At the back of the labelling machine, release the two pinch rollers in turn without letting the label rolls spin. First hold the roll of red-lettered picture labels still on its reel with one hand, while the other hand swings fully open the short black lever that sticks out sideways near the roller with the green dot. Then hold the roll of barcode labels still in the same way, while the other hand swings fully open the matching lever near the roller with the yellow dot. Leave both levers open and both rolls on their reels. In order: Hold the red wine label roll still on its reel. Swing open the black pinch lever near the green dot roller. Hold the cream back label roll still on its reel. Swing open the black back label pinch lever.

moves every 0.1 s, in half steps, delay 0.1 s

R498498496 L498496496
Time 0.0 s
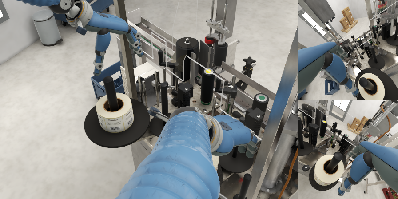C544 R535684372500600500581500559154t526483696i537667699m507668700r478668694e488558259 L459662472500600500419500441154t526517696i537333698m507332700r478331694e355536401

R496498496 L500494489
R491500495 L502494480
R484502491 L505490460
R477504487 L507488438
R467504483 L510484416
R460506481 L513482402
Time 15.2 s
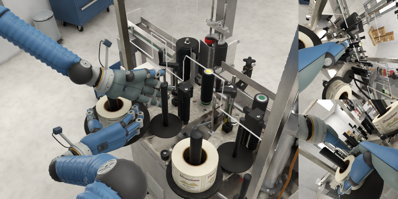C544 R449707449499520598600500501154t526485696i537668698m507671697r478671693e473634323 L504678437590519461484431429043t592335619i547276661m508255663r470269655e346588451

hold
Rt500505502i500493502m500493501r500491501
R500498497t500511503i500488502m500488501r500488501
hold
Rt500509501i500491501m500488501r500488500
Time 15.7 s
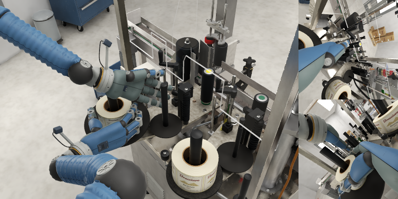C544 R449707450499520598600500501146t527488698i537660700m507661699r478661694e473634323 L504678437590519462484431429043t592335619i547276661m508255663r470269655e346589451

Rt500511500i500501500m500487500r500488500
Rt500511499m500499500r500495500
Rt500504501i500496501m500501500
Rt500510503i500491501m500499500r500498500
Rt500513504i500489502m500494501r500496501
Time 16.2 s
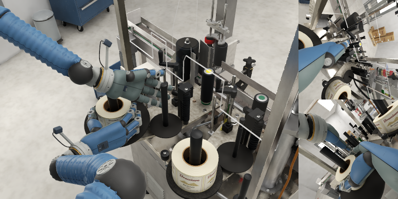C544 R449707450499520598600500501137t527495698i537658700m507657699r478654693e472634323 L504678437590519462484431429043t592335619i547276661m508255663r470269655e346589451

Rt500515503
Rt500516502i500490501m500494500
R499496499r500498500
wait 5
L501496493
hold
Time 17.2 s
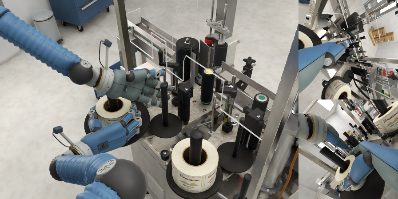C544 R449707450499521598600500501135t527495699i537656699m507656699r478654693e473634323 L504678437590519462484431429043t592335619i547276661m508255663r470269655e346589451

hold
hold
hold
L507502498503498497500
L517506502504496493500
L524510506505494491500
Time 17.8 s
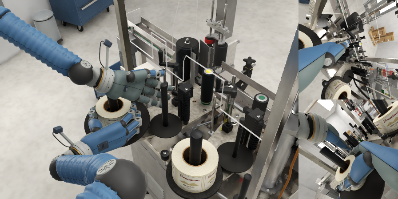C544 R449707450499521598600500501135t527495699i537656699m507656699r478654693e473634323 L505678437591518462484431429043t592335619i547276661m508255663r470269655e347589451

L527512509508492491500
L527514506511492491500
L524518504515494492500
L524518504521498492500
L523518502522502494500m505499499
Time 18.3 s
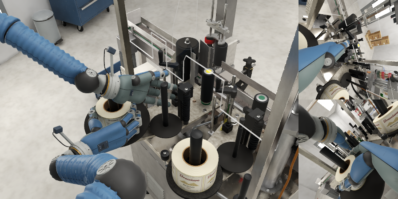C544 R449707450499521598600500501135t527495699i537656699m507656699r478654693e473634323 L510682438593516467484436425043t592335619i547276661m504256663r470269655e351599453

L521518501524504495500
L517518497524506498500m506500500
L513516495521504498500m506500500
L510512495517504500500
L504508496511502500500m501500500
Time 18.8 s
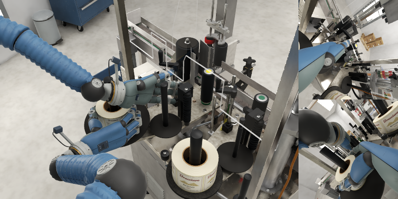C544 R449707450499521598600500501135t527495699i537656699m507656699r478654693e473634323 L515686439593518467481448416043t592335619i547276661m509255662r470269655e356605454

hold
L504498498m501500500
hold
hold
hold
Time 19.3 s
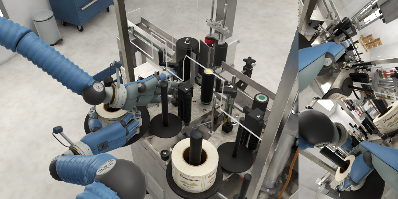C544 R449707450499521598600500501135t527495699i537656699m507656699r478654693e473634323 L515688439593520469482452414043t592335619i547276661m508255662r470269655e358605453

Rt500508501i500495501m500497500r500498500 L490484499494498500500m501500500
Rt499500500i499500500m500499500r500500501 L479472499489494500500
Rt500499500i500502500m500502500r500502500 L467462500484490502500
Rt500498500i500503500m500503500r500503500 L463458495486490503500m499500500
Rt500497500i500504500m500504500r500504500 L464458491490492505500
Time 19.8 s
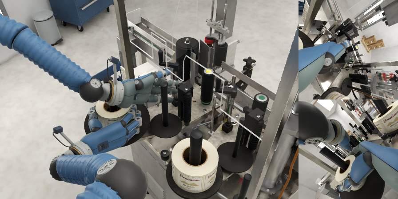C544 R449707450499521598600500501139t527493698i537658699m507657699r478655694e473634323 L512684440594519472486447417043t592335619i547276661m509255662r470269655e356602453

Rt500492499i500504501m500509500r500510500 L469458490494496503500
R501496493500500497500t500486495i500513496m500515497r500517497 L471458487497498503500
R504492487498500496500i500510496 L470456480497502503500
R505482463498496493500t500492497i500508496m500507498 L462446470497504503500
R510470437497494492500i500503498 L452434455496508504500
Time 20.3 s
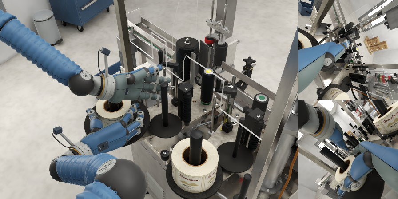C544 R449707449499521598600499501154t527478694i537666699m507673697r478672691e473634323 L505676439594521474490443418043t592335619i547276661m508255662r470269655e350593452

R516464408497488492500i501507496 L446422438494510503500
R522460389498484496500i501506497 L441414422494512503500
R528460378499482501500t500501499 L440414413494512503500
R532462373499480504500 L438416408497512503500
R532462373500478506500 L439422410497510503500
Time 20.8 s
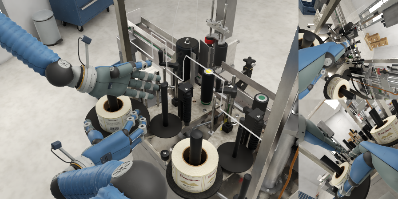C544 R452701429491524597599495510154t527477694i537666699m507673697r478673691e483623314 L493661426592522468487440421043t592335619i547276661m508255662r470269655e338579449

R532464376499478504500 L441426414499510501500
R528466386499480504500 L448436424
R524472399499484504500 L456446433
R519478419500488503500 L466458446
R515482437500490503500 L475466457499504499500
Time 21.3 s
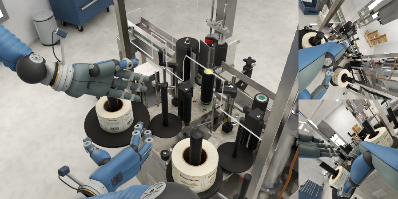C544 R457694406477524594597499524154t527478693i537666699m507673697r478673691e498609294 L482647411591522465485440422043t592335619i547276661m508255662r470269655e328567442

R510488460 L485478472
hold
R501496490
hold
hold
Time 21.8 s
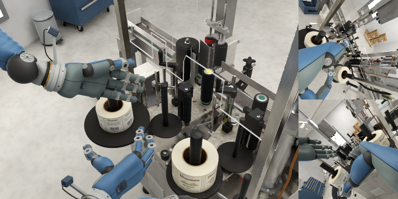C544 R458693400474524593596500527154t527478693i537666699m507673697r478673691e501606287 L480644407591522463483439422043t592335619i547276661m508255662r470269655e325564440

L497496494
hold
R500496494
hold
R501496496
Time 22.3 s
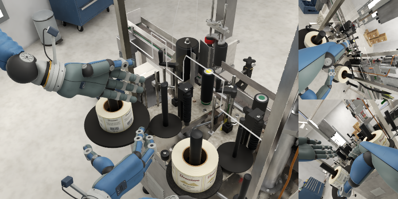C544 R458693399474524593596500527154t527478693i537666699m507673697r478673691e502606286 L479644406590522463483439423043t592335619i547276661m508255662r470269655e325564441

hold
hold
hold
hold
hold
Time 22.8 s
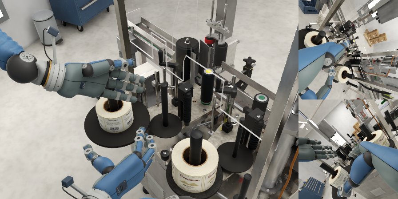C544 R458693399474524593596500527154t527478693i537666699m507673697r478673691e502605286 L480644407590522463483439423043t592335619i547276661m508255662r470269655e324564441

done
